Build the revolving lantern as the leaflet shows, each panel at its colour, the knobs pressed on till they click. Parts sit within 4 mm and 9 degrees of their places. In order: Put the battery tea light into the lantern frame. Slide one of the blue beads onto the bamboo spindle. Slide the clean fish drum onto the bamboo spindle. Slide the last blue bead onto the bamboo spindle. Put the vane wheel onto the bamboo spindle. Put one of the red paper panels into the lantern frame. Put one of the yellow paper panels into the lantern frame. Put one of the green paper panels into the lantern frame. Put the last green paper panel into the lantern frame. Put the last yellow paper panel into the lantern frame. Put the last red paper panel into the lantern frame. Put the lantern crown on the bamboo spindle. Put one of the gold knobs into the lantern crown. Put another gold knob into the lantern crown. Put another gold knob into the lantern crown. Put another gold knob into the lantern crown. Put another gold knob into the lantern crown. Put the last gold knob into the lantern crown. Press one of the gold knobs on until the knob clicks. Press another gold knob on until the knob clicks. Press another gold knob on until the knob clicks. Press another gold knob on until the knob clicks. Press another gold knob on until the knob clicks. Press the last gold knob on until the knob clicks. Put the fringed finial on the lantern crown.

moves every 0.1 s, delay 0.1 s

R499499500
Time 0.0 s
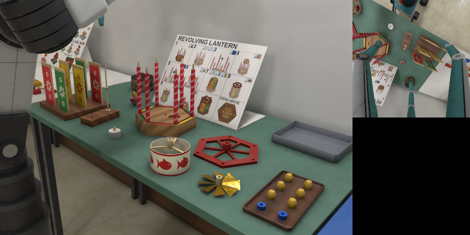C522 R427526537500600500435500576175t500404700i583548700m417548700e491470473

B497503504
B490511514
B479523527
R493500502 B469534539
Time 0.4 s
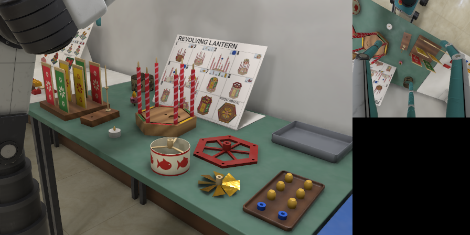C522 R423526537499600500433499574175t500404700i583548700m417548700e488470474

B462541548
B458544553
B458544554
B460540550
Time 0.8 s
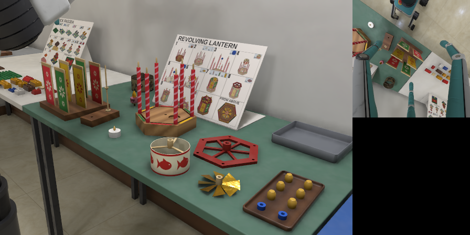C522 R382527543500600500423500564175t500404700i583548700m417548700e458470488

B467533542
B475524531
B487513518
hold
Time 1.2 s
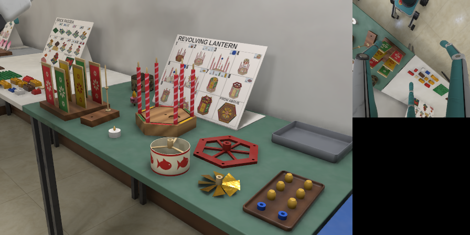C522 R353527543501600500417501556175t500404700i583548700m417548700e433470496

hold
hold
hold
hold
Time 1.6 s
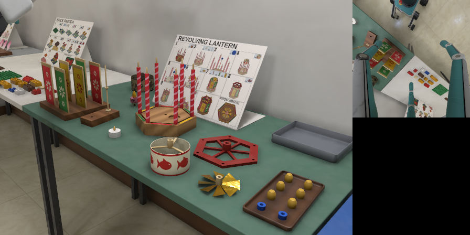C522 R354526541499600500417500555175t500404700i583548700m417548700e433470496

hold
hold
hold
hold
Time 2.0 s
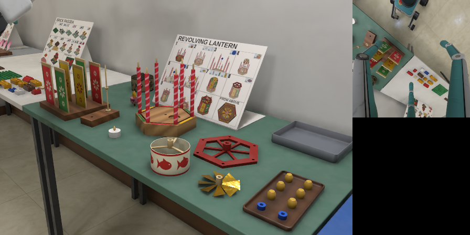C522 R352526542500600500417500555175t500404700i583548700m417548700e431470497

hold
R499500499
Re501500500
R499501500e501498500
Re500493499
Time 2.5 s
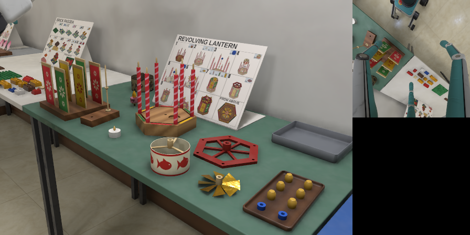C522 R352527542500600500417500555175t500404700i583548700m417548700e431470497

Re501490498
Re501488497
R499500499e502489498
Re502488498
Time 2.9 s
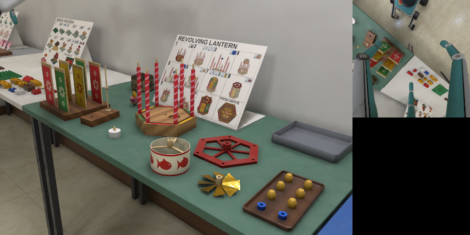C522 R352527542500600500417500555175t500404700i583548700m417548700e431466496

Re501486498
Re501486498
R499499499e501488498
Re501490499
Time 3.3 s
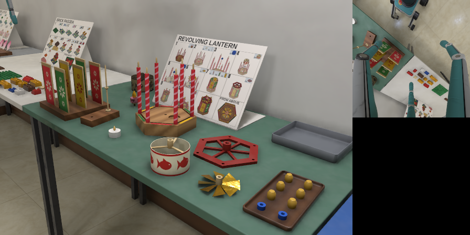C522 R352527542500600500417500555175t500404700i583548700m417548700e431462495

hold
hold
R498499499
hold
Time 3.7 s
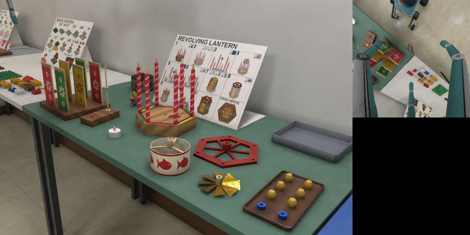C522 R352527542500600500417500555175t500404700i583548700m417548700e431459495

hold
hold
hold
R500500499
R504503497t500506500i495497500m505497500
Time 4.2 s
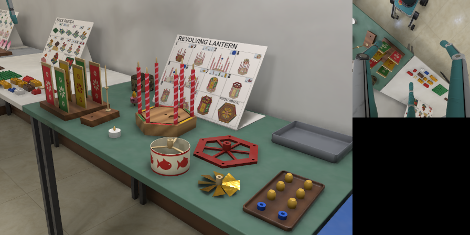C522 R352526542500600500417500555175t500404700i583548700m417548700e431459495

R510507495500501500500t500512500i490494500m510494500
R523515490500502500500t500512500i490494500m510494500
R535523485500503500500t500511500i491495500m509495500
R546530480500504500500t500511500i490495500m510495500e547512482
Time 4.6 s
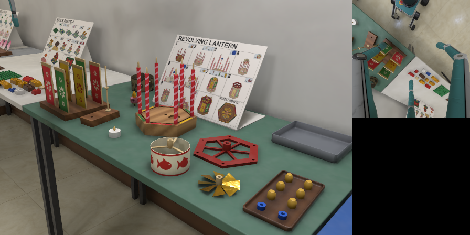C522 R357530540500600500417500556154t500417700i572542700m428542700e435460494

R551534477500504500500t500511500i490495500m509495500
R554535476500505500500t500511500i491494500m509494500
R554536475500505500500t500511500i491494500m509494500
R554536476500505499500t500511500i491494500m510494500
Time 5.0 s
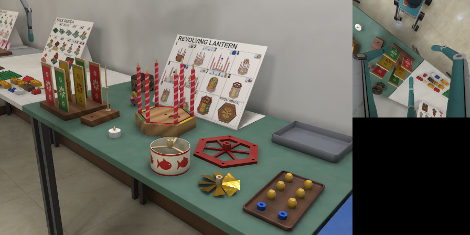C522 R374541533500600500420499560126t500432700i560535700m440535700e451465487

R554536476499504499500t500511500i490495500m510495500
R553537475499504499500t500511500i490495500m510495500e545521464
R554537476499504500500t500511500i490494500m510494500e544521460
R553536476500505500500t500512500i490494500m510494500
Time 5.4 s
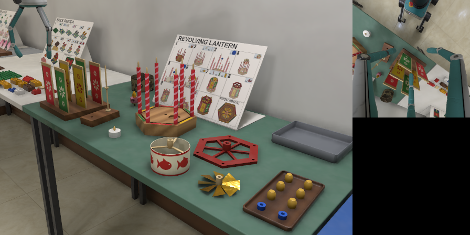C522 R392553524500600500423500564096t500447700i548528700m452528700e467472476

R554536476500505499500t500512500i490494500m510494500
R553537476500504499500t500512500i490494500m510494500
R554537476500504499500t500505500i496497500m504497500
R553537476500504499500t500503500i495497500m505497500
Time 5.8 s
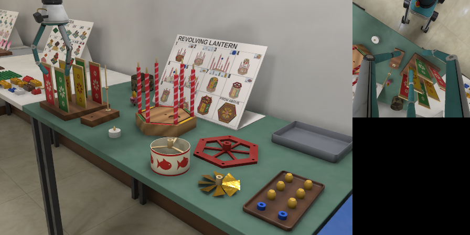C522 R410565517500600500427500568067t500462700i535520700m465520700e480479462

R553536476500504499500t500504499i495498499m505498499e529522447
R553537476500504500500t500511498i488493498m512493498e523520449
R553537476500504500500t500502500i497499500m503499500
R553538476500504499500t500496501i502501501m498501501
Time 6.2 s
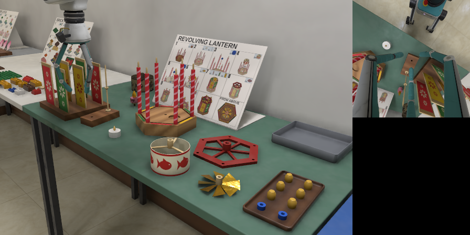C522 R428578508500600500430500571048t500470698i526515698m474515698e489487446

R552537476500504499500m495503501
R549537477500504499500
R545535480500504499500
R534530484
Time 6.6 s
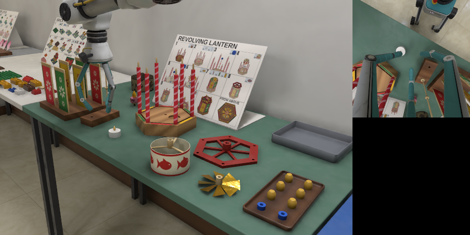C522 R445590501500600500433500574058t500464700i530518700m469518700e494494429

R522522489500502499500
R511512495
hold
hold
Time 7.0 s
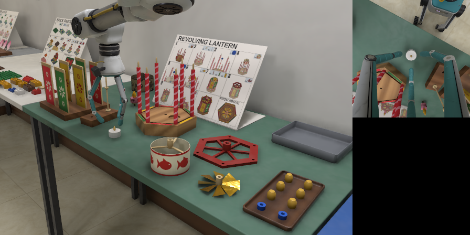C522 R453598497500600500435500576059t500464700i530518700m469518700e495498421

R499499500
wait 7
R497498500
R497497500
hold
hold
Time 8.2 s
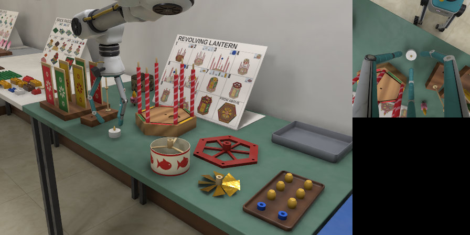C522 R452598497500600500435500576059t500464700i530518700m469518700e495498421

hold
R498511500t500502500i498499500m502499500e500503501
R498522500t500505500i496497500m504497500e499508504
R498529500t500505500m504497500
R499525500t500509498i489494497m511494497
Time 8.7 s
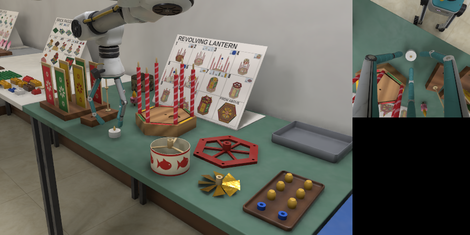C522 R452600497500600500435500576054t500466700i529517700m471517700e495499422

R499516500t500502500i499500500m501499500
R499507499
Rt500497501
Rm499501500
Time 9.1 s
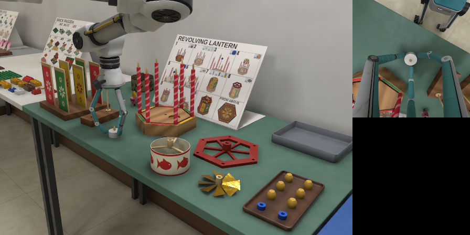C522 R452607497500600500435500576042t500472699i523513699m476513699e494502423

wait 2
Rt500505500i495497500m504498500
hold
Rt500505500i495497500m504498500
Rt500502499i498499499
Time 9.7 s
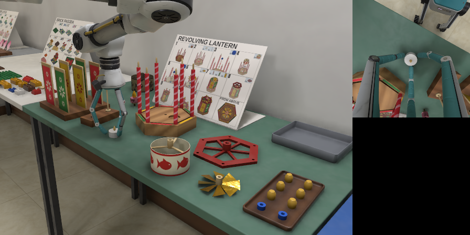C522 R452607497500600500435500576042t500473700i523514700m476514699e494502423

Rt500507498i492496498m507496498
Rt500502500i498499500m501499500
Rt500505499i493495498m507496498
Rt500510497i487492495m513493496
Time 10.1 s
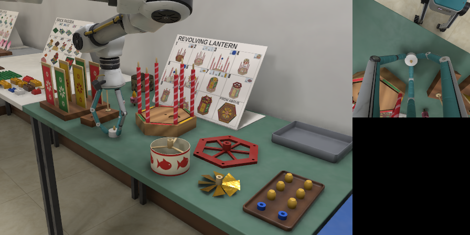C522 R452607497500600500435500576034t500477699i520512699m479512699e495502423

R499495500t500511497i485491495m515492496
R499489500i487493496m513492496
R501477501t500509498m512492496
R503465502i488493496m511493496
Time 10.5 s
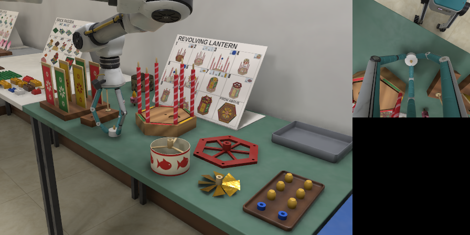C522 R452606497500600500435500576032t500478699i519511699m480512699e495501423

R507452504t500508498m511493497
R510440507i489494497m510494497e502470490
R514433509e501466491
R516428510
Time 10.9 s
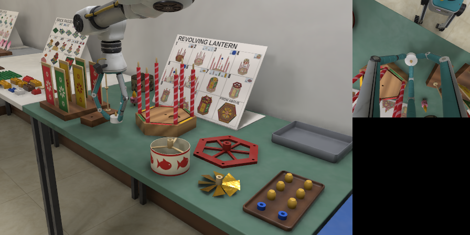C522 R455593498500600500435500576033t500478699i519511699m480512699e495495420

R517429512t500507498
R519429514
R523434518i490494497
R528442524e496475507
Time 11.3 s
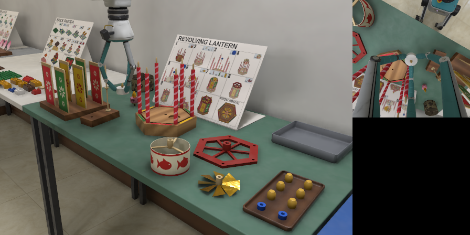C522 R461570502500600500435500576033t500478699i519511699m480512699e495484418

R534459527500499500500t500508498i489494497
R539481528500498500500
R545506523500498500500
R550527517500498500500
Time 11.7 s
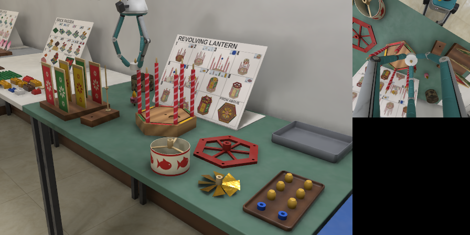C522 R471555510500600500434500575033t500478699i519511699m480512699e494478421

R552541511
R551549505e502521502
R547553500
R540554495500502499500
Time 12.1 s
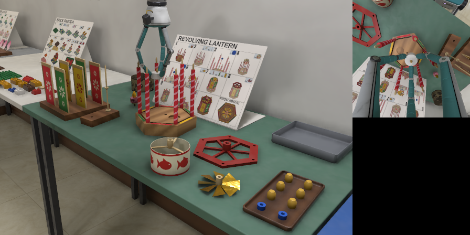C522 R488566515499600500433500574033t500478699i519511699m480512699e494484424

R529554493500503499500
R517552493
R507545496
R501536498e500515503
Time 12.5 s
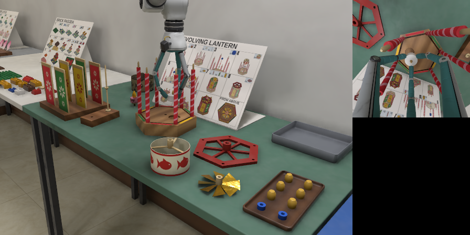C522 R500584513499600499435500576033t500478699i519511699m480512699e495491424

R499523500e499509503
R498512500e499504502
R498503500501500499500
hold
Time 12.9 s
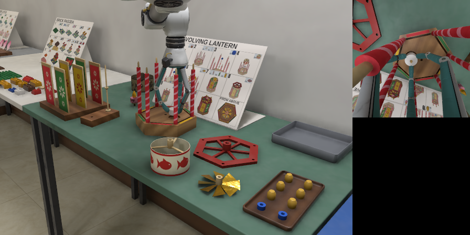C522 R500594513500600499435500576033t500478699i519511699m480512699e495495425

hold
Rt500507499i490494497
R499498500
Rt500507498m509495497
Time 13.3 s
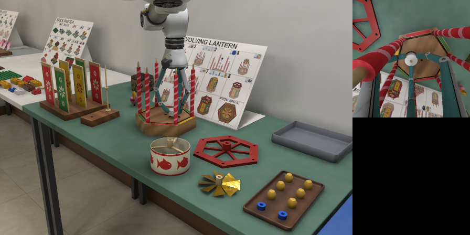C522 R500595513500600500435500576033t500478699i519511699m480512699e495495425

Rt500506498i491495497m508496498
Rt500505498i492496497m507496498
Rt500505499i492496498
Rt500507498i490495497m509495497
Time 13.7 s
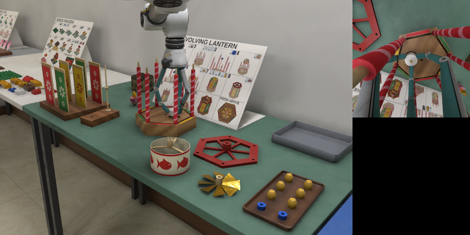C522 R500595513500600500435500576033t500477699i519511699m480512699e495495425

Rt500509498i488493496m511493496
hold
Ri487493496
R498501499
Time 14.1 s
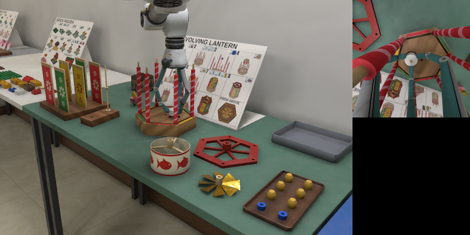C522 R500595513500600500435500576032t500478699i519511699m480512699e495495425

R498503499
R498506499
R498506499
R498507499t500508498i489493496m511494497
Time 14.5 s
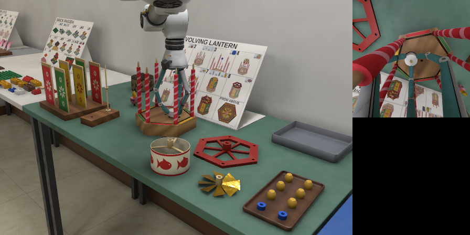C522 R500596513500600500435500576032t500478699i519511699m480512699e495495425

R498506499
hold
R499501500
hold
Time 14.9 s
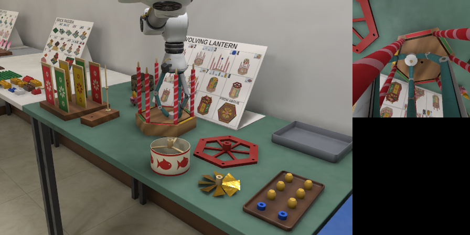C522 R500598513500600500435500576032t500478699i519511699m480512699e494496425

hold
R499498500t500506499i491495498m508495498
Rt500502499i497498499m503498499
Rt500499500i501500500m499500500
Rt500499500i501501500m499501500
Rt500498500i501501500m498501500
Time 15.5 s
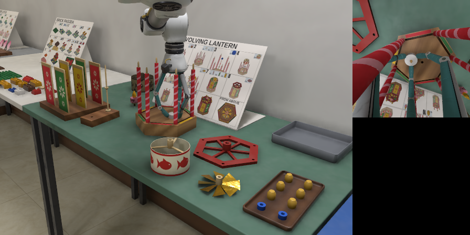C522 R500598513500600500435500576035t500476699i520511699m479512699e494496425

R499497500t500498500i502501500m498501500
R499492500t500496500i503502500m497502500
R498484500i504502500
R496473500t500497500i503502500m498501500
